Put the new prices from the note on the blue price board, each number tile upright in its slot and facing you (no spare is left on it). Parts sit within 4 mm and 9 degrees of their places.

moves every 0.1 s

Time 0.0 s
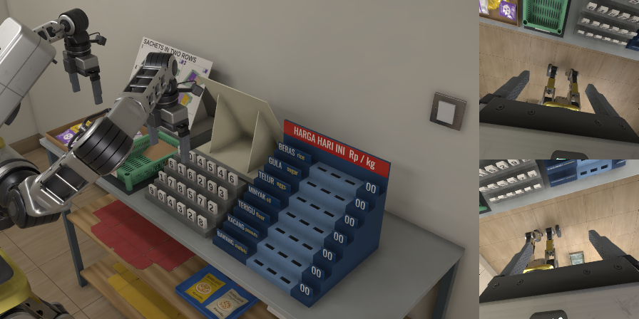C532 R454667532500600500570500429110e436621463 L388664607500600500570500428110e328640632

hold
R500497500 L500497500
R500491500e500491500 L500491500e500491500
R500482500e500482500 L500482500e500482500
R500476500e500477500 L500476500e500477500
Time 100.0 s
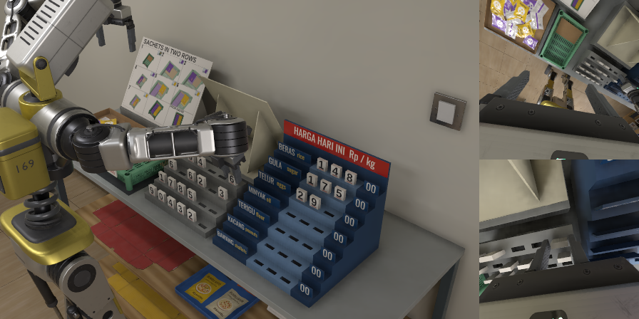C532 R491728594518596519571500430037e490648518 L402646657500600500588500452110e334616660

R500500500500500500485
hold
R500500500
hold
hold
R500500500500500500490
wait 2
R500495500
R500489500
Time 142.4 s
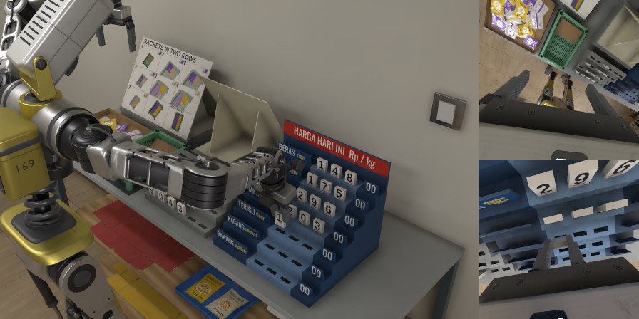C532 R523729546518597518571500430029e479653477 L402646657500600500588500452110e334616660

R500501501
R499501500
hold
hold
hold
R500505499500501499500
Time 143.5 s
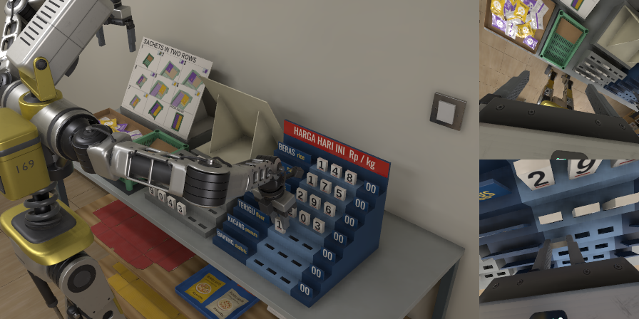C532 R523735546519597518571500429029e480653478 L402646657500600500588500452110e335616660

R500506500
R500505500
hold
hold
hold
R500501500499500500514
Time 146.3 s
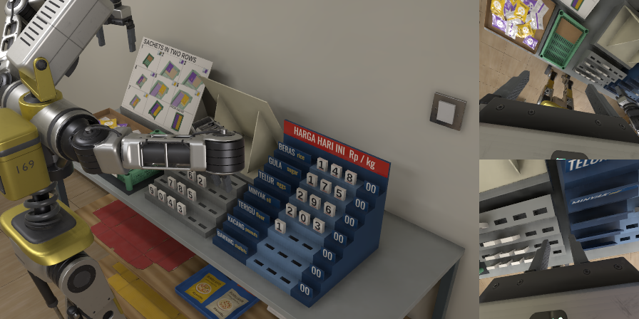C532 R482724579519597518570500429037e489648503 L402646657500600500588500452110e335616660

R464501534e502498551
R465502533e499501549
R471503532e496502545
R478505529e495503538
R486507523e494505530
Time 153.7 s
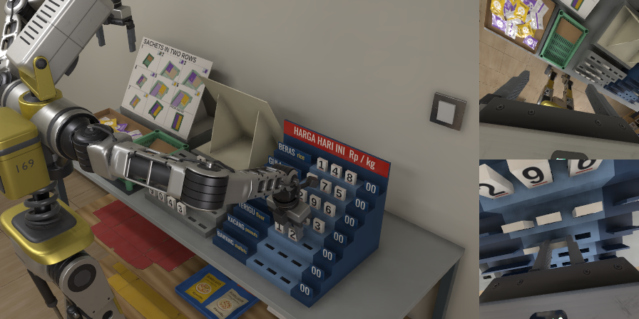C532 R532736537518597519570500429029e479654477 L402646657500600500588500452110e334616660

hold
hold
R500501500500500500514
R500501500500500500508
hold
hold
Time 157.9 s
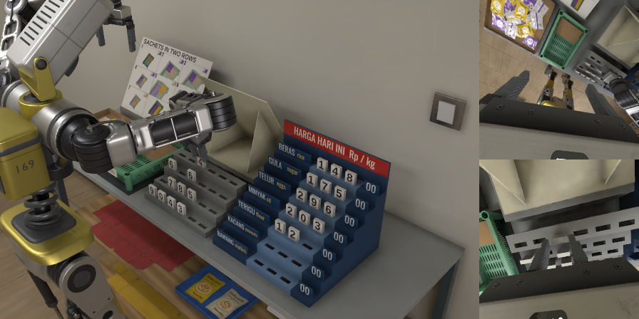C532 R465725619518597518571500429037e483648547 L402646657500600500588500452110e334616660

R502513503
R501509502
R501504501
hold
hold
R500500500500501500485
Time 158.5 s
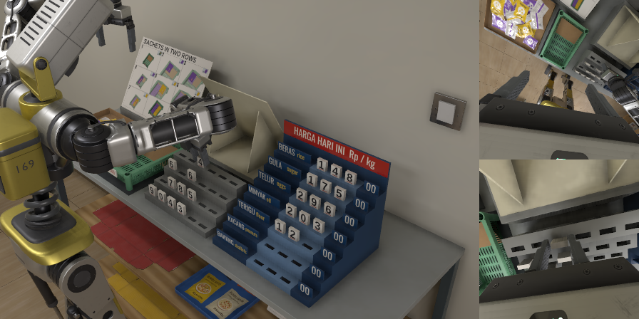C532 R465728620518597518571500429037e483650548 L402646657500600500588500452110e334616660

hold
R500500500
hold
hold
R500500500500500501490
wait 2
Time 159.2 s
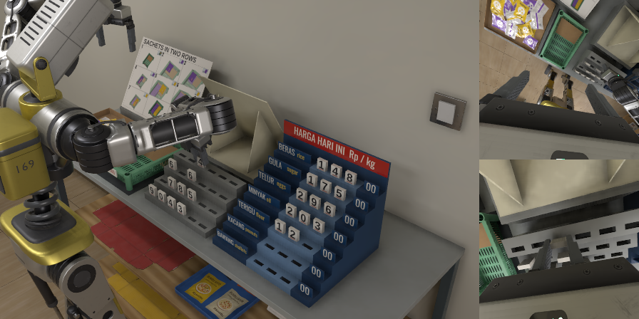C532 R465728620518597518570500429029e483650548 L402646657500600500588500452110e334616660

R500495500
R499489500
R498481498
R496476494e502484493
R496474487e504480487
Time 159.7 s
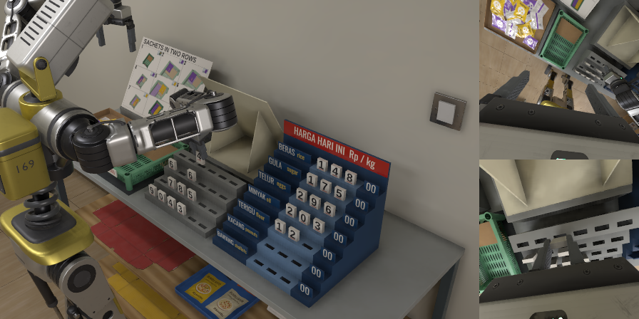C532 R464721619518597518570500429029e484646546 L402646657500600500588500452110e334616660

R499474481e506483482
R508477474500500500500e510487471
R517483468e512491462
R527493463e512498456
R534501461e511502450
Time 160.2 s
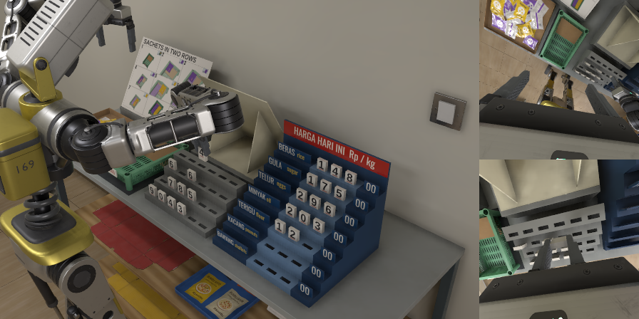C532 R470711604518597519570501429029e488640529 L402646657500600500588500452110e334616660

R537505460e508505448
R538505459e504507447
R538505459e500507448
R537505459
R537505459
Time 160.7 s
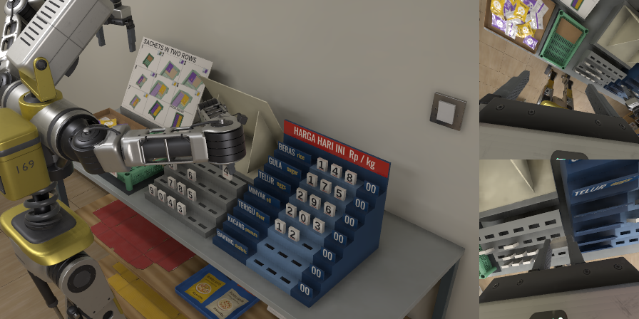C532 R489714581518597519571501429029e488644501 L402646657500600500588500452110e334616660

R538505459
R538505459
R537505460
R537505460
R537505459500500499500
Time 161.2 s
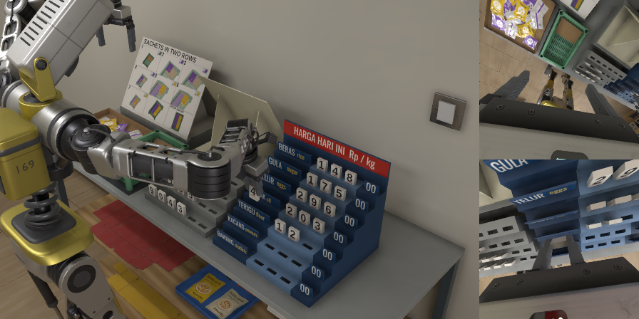C532 R508716558518597519571501429029e480650479 L402646657500600500588500452110e334616660

R538505459
R537506459
R537505460
R537505461
R536509468
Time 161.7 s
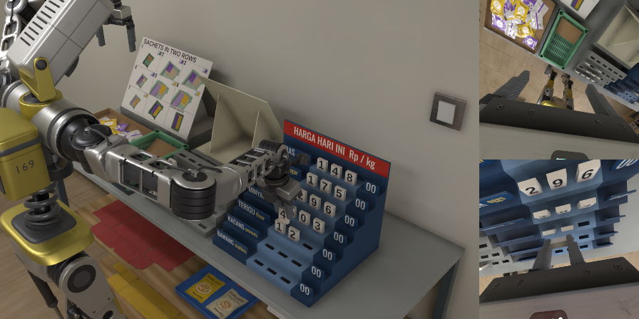C532 R527719536518597519571501429029e473654469 L402646657500600500588500452110e334616660

R534513477
R528516487
R521516495e509496513 Le500500500
R512513499
R506509502
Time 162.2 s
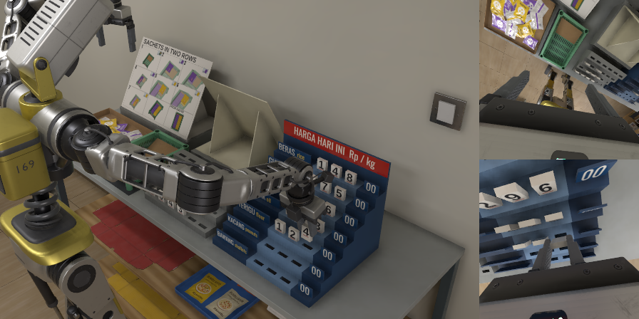C532 R540727528518597519571501429029e477653473 L402646657500600500588500452110e334616660

R501508501
R500504500
R500501500
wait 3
R500500500
hold
hold
R500505500499500500500
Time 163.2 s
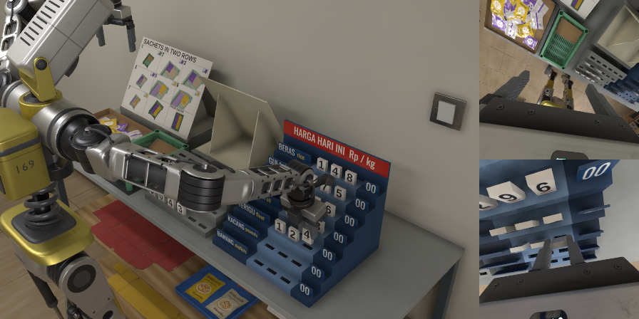C532 R540729529518597519571500429029e478653474 L402646657500600500588500452110e334616660

R501510500
R501512500
R500510500
R500508501
R500508500
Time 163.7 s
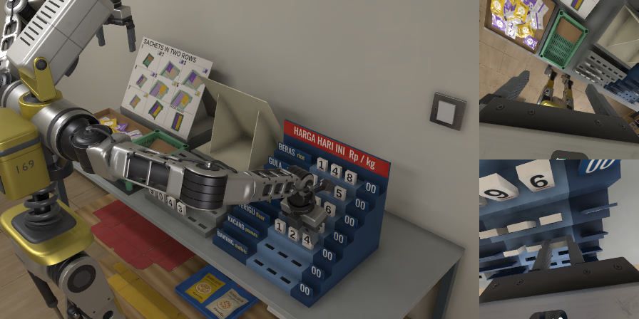C532 R540733529518597518571500429029e479654476 L402646657500600500588500452110e334616660

R500510500
R500510500
hold
R500501500
hold
hold
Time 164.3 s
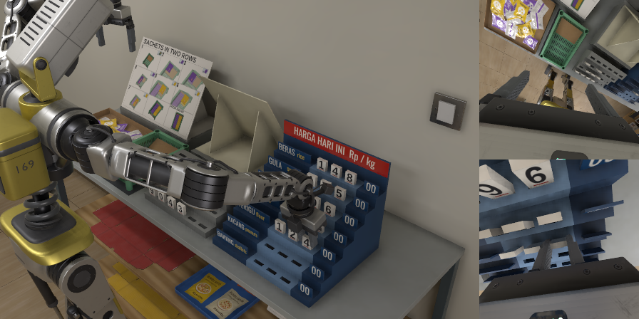C532 R540736529518597518571500429029e479654477 L402646657500600500588500452110e334616660

R500501500500500500514
R500501500500500500508
hold
hold
hold
hold
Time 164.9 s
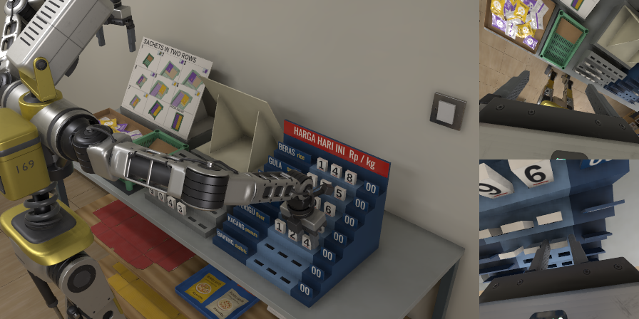C532 R540736529518597518571500429037e479654477 L402646657500600500588500452110e334616660

R498493498
R496486496
R493480493
R489478493
R481480498
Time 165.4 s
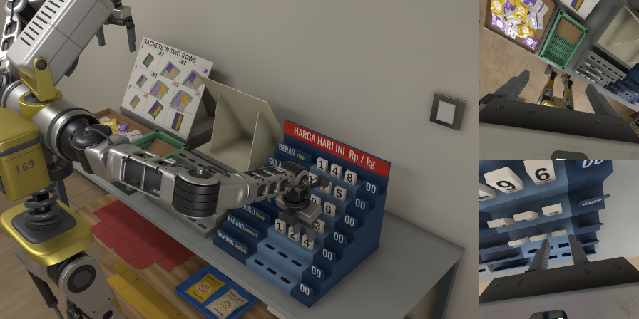C532 R536727526518597518571500429037e475654471 L402646657500600500588500452110e334616660

R472485506
R463494516499500501500
R457503524
R456508527499500501500
R456509528499500502500
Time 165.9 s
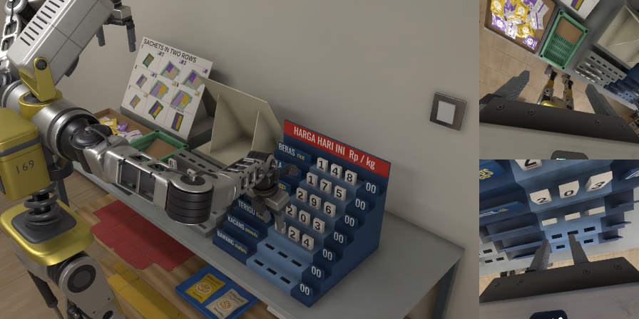C532 R516727538518597516570499429037e472655467 L402646657500600500588500452110e334616660

R455508528
R455508527499500501500
R455508527499500501500e514496519
R455508527499500502500e516494525 Le499498500
R455508528499500502500e517495530
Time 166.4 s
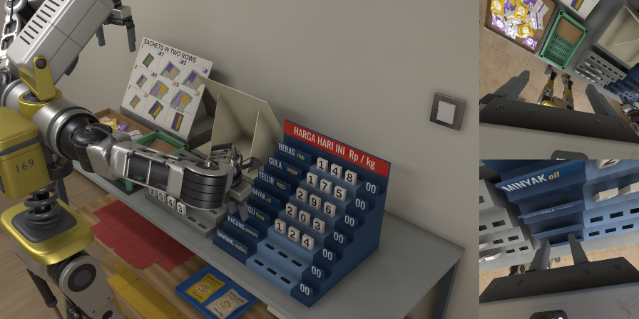C532 R492731553515598514570499429037e479653476 L402646657500600500588500452110e334615660

R455508527499500502500e517497535
R455507527e517498540
R455507527499500501500e516498545
R455508528499500502500
R456508527
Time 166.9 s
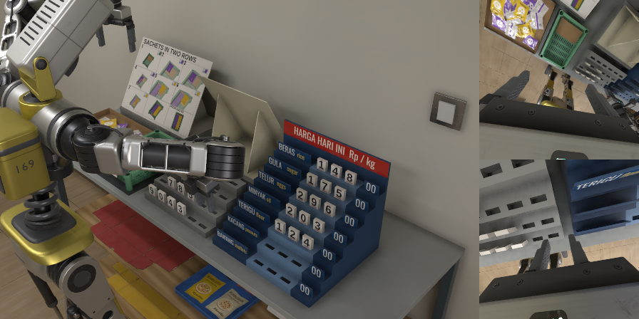C532 R469735569513598512570500429037e488652499 L402646657500600500588500452110e334616660

R455507527499500501500
R456508527499500501500e501509558
R464510526e497509551
R474512523500500501500
R484512519
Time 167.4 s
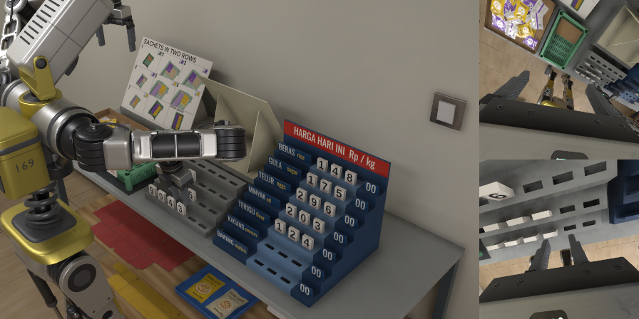C532 R451741583512599511570499429037e490658527 L402646657500600500588500452110e334615660

R491511515500499501500
R496508510
R499505505
hold
hold
hold
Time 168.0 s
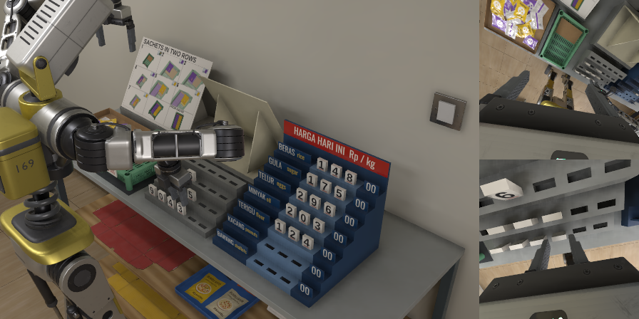C532 R450743587511599511571500430037e488661532 L402646657500600500588500452110e334615660

R500508500
R501516501499501501500
R502517501
R502513501500500500500
R501508501
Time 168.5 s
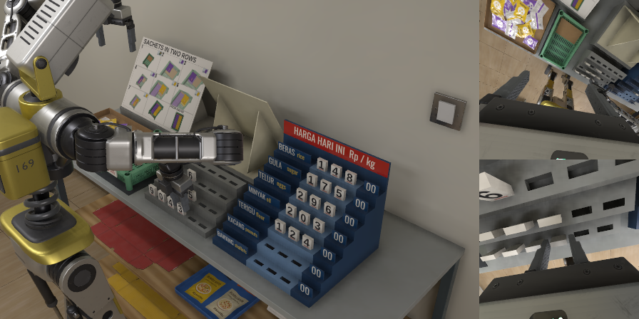C532 R450750588511599511570500429037e488665533 L402646657500600500588500452110e334615660

R500504501
hold
hold
R500500500500500500485
hold
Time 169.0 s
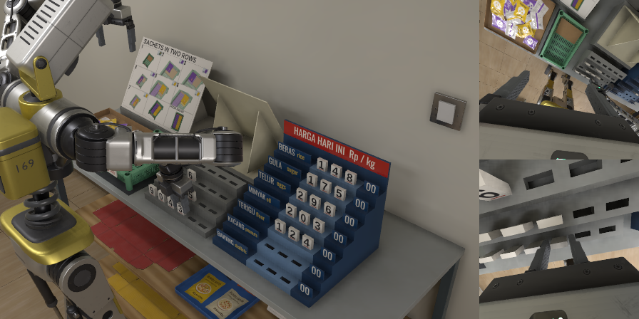C532 R450751588511599511571500429029e487665533 L402646657500600500588500452110e334615660

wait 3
R500500500500500500490
hold
hold
R500495500
R500489499e502491499
R498482497e502487499
R496477494
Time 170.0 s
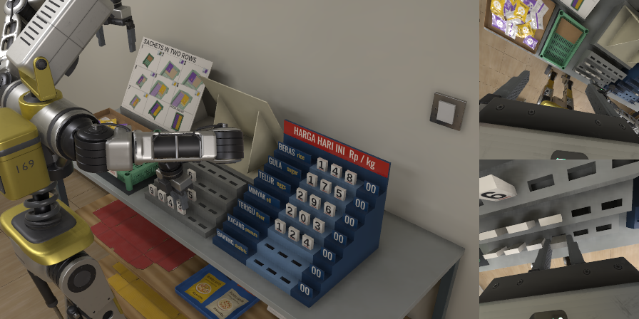C532 R450747587511599511571500429029e488662533 L402646657500600500588500452110e334616660

R497472489
R501471483
R510473478
R521477474
R533485471e503485446
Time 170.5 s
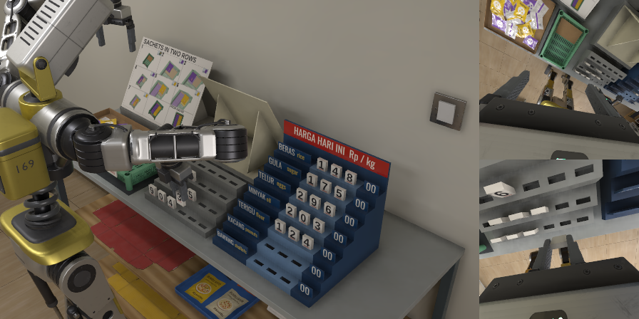C532 R453732578511599511571500429029e490654519 L402646657500600500588500452110e334615660

R542493469e498489441
R546497469
R546497469
R546497469
R546497469
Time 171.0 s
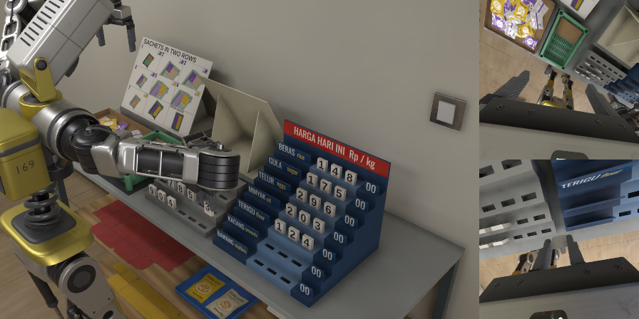C532 R476729560510599511571501429029e484652487 L402646657500600500588500452110e334616660

R546498469
R547497469
R547497469
R545498470
R543502476
